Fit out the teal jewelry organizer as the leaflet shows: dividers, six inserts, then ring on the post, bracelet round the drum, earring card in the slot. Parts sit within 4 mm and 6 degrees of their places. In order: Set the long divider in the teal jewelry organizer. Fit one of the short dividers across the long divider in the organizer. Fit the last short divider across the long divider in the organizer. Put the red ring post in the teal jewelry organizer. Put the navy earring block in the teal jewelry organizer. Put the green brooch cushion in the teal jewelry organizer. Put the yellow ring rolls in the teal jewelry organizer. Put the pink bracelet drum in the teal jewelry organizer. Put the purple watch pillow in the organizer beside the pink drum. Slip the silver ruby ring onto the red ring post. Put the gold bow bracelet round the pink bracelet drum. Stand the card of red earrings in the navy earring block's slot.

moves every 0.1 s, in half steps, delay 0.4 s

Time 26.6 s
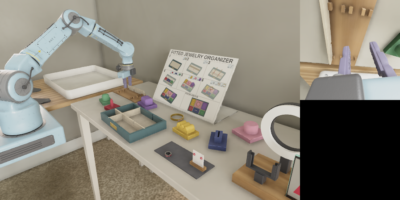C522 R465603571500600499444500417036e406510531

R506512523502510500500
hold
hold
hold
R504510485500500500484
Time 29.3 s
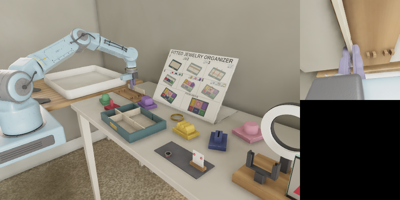C522 R468611587500600500421500438005e409532539

R504492387498460500500
R502496383498458500500
R505498381498460500500
R505500381498458500500
R505500377500456502500
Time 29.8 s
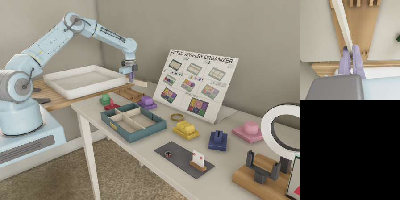C522 R469599570500600500436501423005e407513532

R505500377500456502500
R505500379498458500500e524458435
R503500381498458500500
R503500379498458500500
R505498379500458500500
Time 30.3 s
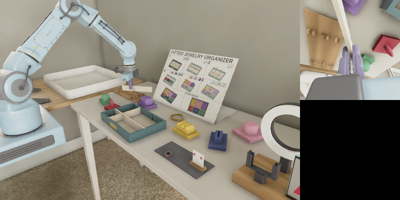C522 R471598537500600501471501404005e412495516

R503498381500458500500
R503500381498458500500
R504502385498458500500
R503500391500460500500
R502502397500464500500
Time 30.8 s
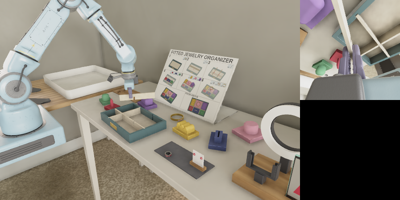C522 R472598505500600501512501401005e421484496

R503504405498468500500
R503514428498474500500
R502520448500482502500
R500522472500490500500
R500520490
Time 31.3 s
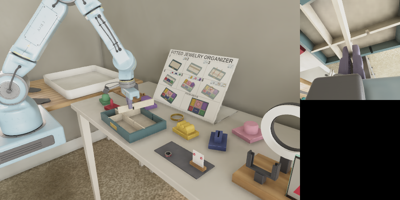C522 R473599477500600501545501411005e428479473

R500516500
R500514500
R500508500
hold
hold
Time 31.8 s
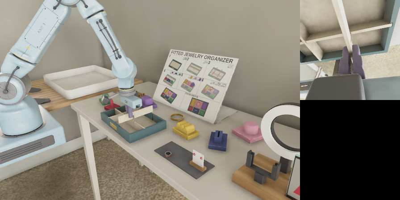C522 R474603465500600500558500419005e433481465

R500502500500500502500
R500502500499500504500
R500504502497500504500
R500506502
R500506500
R502504500
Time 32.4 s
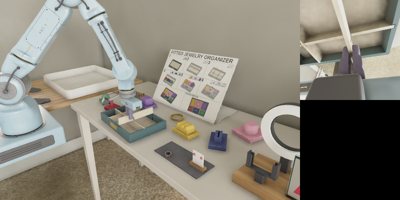C522 R474605465500600500558500418005e435483465

R502504502
R504504503
R504502503
R502502502
R500504502
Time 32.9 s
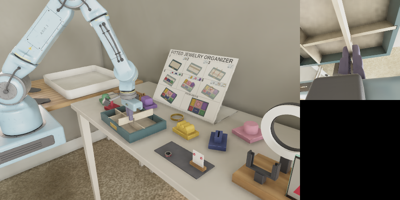C522 R474607465498600499558500418005e436484466

R502506500
R502506498502500498500
R500506500
R500508500502500498500
R498508500
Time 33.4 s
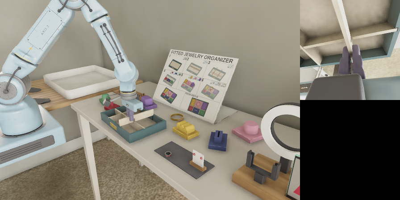C522 R474607465498600499558500418005e436485467

R498510500500500498500
R498512500
R500512500
R500512500
R500510500
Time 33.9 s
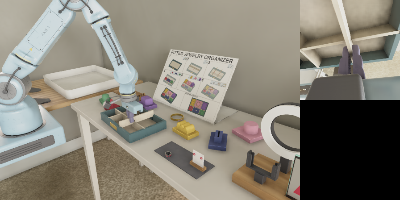C522 R474609465499600501558501418005e438485465

R500510500
R500512500
R500512500
R500508500
hold
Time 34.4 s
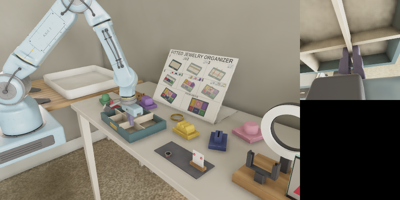C522 R474612465500600501558500418005e440487465

hold
R498502500500500500510
R498502500500500500507
R500502500
hold
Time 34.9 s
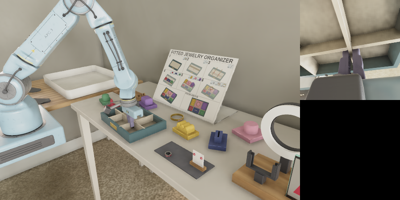C522 R474614465500600501558500418005e441489465

hold
R500498502
hold
hold
hold
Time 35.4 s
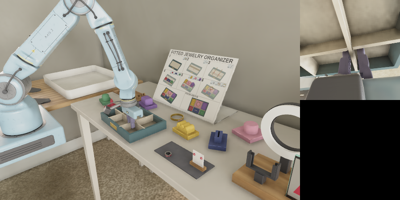C522 R474615465500600501558500418013e441489465

R498470502
R495442507
R481432531
R466442561
R452458586
R444478596500500500516
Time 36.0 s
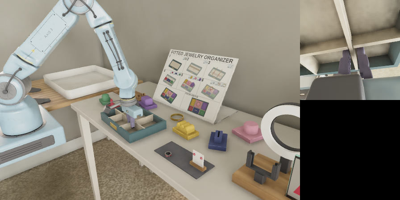C522 R474612466500600501558500418013e439487465

R440492608
R438498610
R438500610
R436502607e453502567
R439504604e453506565
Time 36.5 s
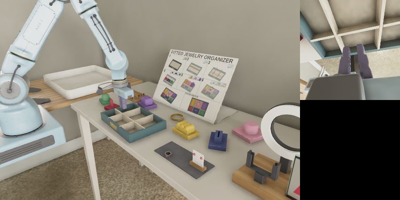C522 R465599480500600500558500418013e423477476

R447506595e458510558
R458512572e472514546
R472516546e489514533
R488512522e497510518
R497504508
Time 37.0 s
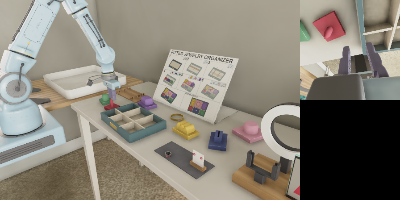C522 R447599509500600500558500418029e410477494

hold
hold
R515508504
R527518508
R523526506
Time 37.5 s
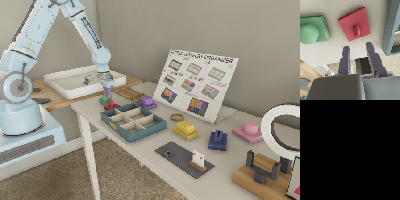C522 R439602523500600500558500418029e406479501

R510528502
R504532501
R502534500
R500530498
R501524496
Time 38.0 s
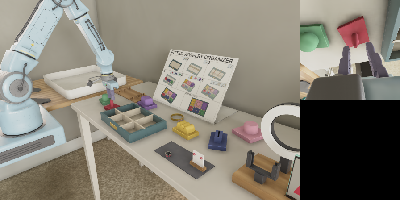C522 R443605524500600500558500418029e410482503

R501514496
hold
hold
R500500500500500500471
hold
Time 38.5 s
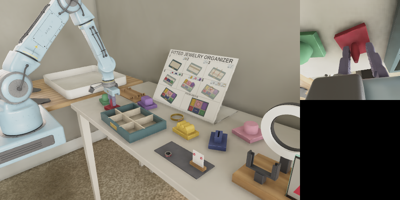C522 R444613524500600500558500418029e415488506

hold
hold
hold
hold
hold
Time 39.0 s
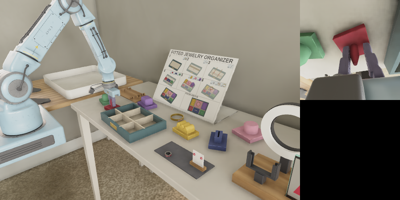C522 R444614524500600500558500418019e415488506

hold
R500476500
R501452494
R504438472500504500500
R510438447500510500500
R514456421500514500500
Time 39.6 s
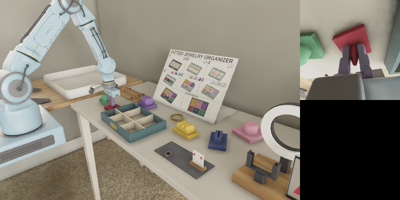C522 R444613524500600500558500418014e415488506

R517480405500516500500
R518498402500516500500
R516508411500516500500
R510516435500512500500
R506520460500506500500
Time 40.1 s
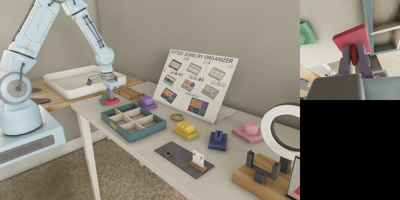C522 R446599510501600500551500414014e410478495

R503514482
hold
hold
hold
hold
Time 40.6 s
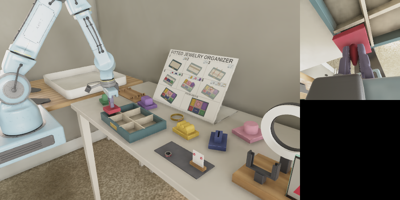C522 R450602493501600501542500409014e418476484

R500502498
R500506498
R500510498
R500512498
R498512500
R498510500
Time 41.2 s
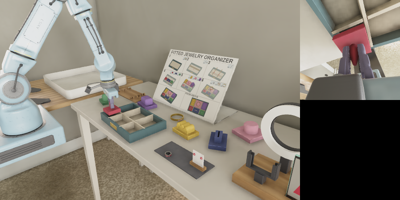C522 R450603492501600501542500409014e418477484

R500510500
R500510500
R500512500
R500512500
R500512500
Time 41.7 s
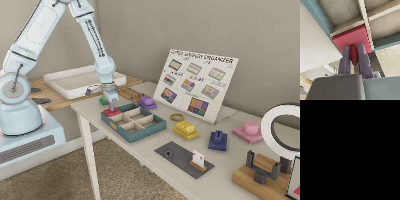C522 R450606492501600501542500409014e421479484

R500510500
R500510500
R500510500
R500512500
R500510500
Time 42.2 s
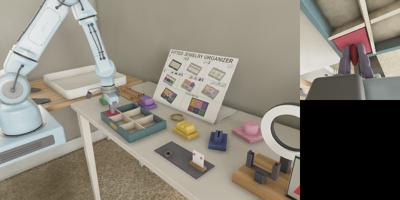C522 R450609492501600501542500409014e424481485

R502506500
R502504500500500500500
hold
hold
R500500500
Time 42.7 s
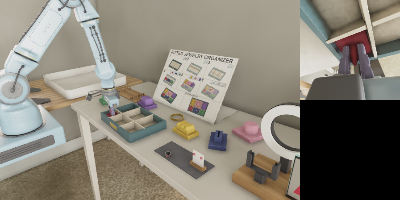C522 R450612492500600500542500409014e426483485

hold
hold
hold
R500500500500500500510
R500500500500500500506
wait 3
R500502502
hold
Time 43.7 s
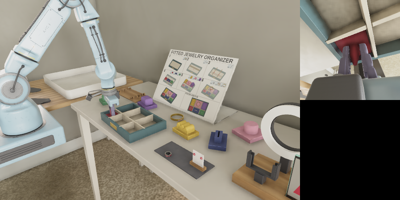C522 R450612492500600500542500409020e426483485

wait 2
R500472500
R502442500
R507422497500496500500
R518420489498488502500
R548446465495466505500
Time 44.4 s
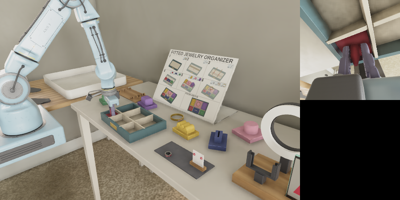C522 R450612492500600500542500409021e426483486

R579476446493446509500
R597496434492436511500
R598502432490434511540
R598506430489434508540
R600506431489434506540
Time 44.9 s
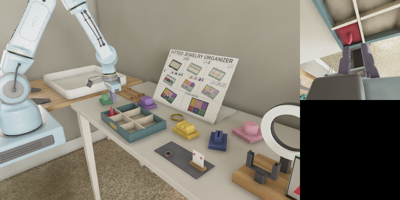C522 R455594489499600499553500415020e415473480

R598506432489434504535
R600506433488434502500
R602506433488432500500
R600506433488434498500
R600504433486434496500
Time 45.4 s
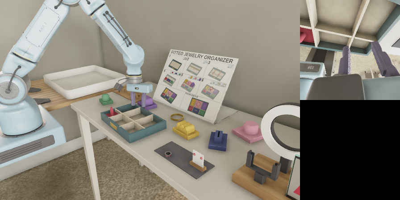C522 R482594471494599487592501461046e432482470

R603504435486434496500
R603506435489434494500
R603506435489432492500
R601504437489434492500
R602508441491434491500
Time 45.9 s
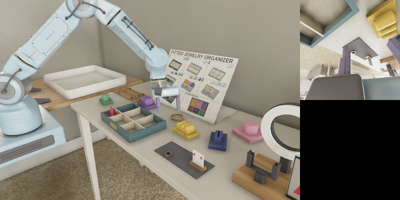C522 R509596453506597476597500524068e445493461

R598514443494436489500
R589518447494442489500
R569528460495456491500
R540532480499474494500
R517520495501488496500
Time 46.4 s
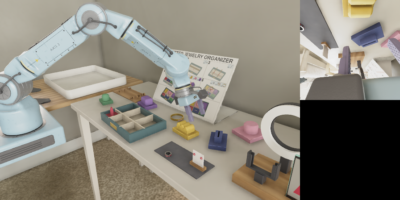C522 R535597437524594475569501572068e456506445

R506506501
hold
hold
hold
hold
